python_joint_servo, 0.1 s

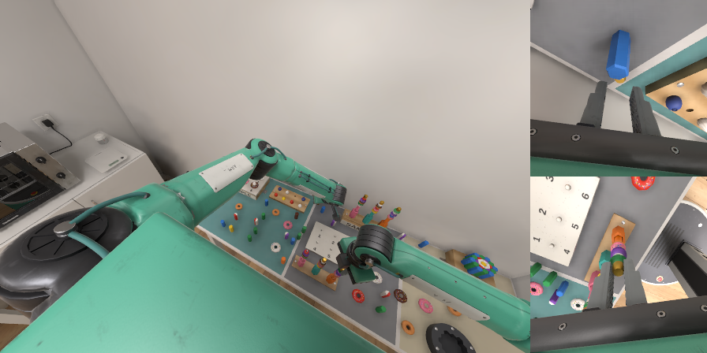R joints 55 37 -85 126 -122 93 141, 383 -102 172, 0 1 -100, -81 -59 -1, 13. L joints 72 3 -119 58 57 -61 -70, 706 48 36, 40 25 -88, -53 85 -1, 28. Torso joints 802. Base. Camera 125 38 791, 58 33 -75, 49 -87 0
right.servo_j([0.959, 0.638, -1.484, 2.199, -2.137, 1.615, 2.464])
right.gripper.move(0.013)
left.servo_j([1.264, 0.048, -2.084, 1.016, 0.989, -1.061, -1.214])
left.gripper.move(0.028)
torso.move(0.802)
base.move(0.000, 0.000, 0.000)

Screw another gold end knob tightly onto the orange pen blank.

right.servo_j([0.960, 0.638, -1.484, 2.198, -2.135, 1.617, 2.464])
right.gripper.move(0.008)
left.servo_j([1.243, 0.039, -2.086, 0.984, 0.982, -1.045, -1.221])
